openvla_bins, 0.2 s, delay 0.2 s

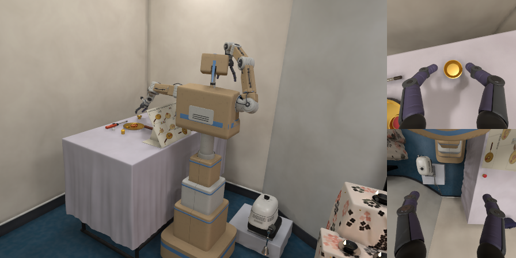R 251 -386 2197, -6 94 33, -84 -22 49, 126, tips 0 -74 146, 0 74 147. L -513 -162 2742, -54 53 65, 66 -21 72, 57, tips 0 37 146, 0 -37 147. Base. Camera 1765, 6 -94 -33

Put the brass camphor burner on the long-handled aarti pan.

128 128 128 128 128 128 255 128 128 128 128 128 128 128 129 128 128 128 128 116 128 128 128 128 128 128 128 128 128
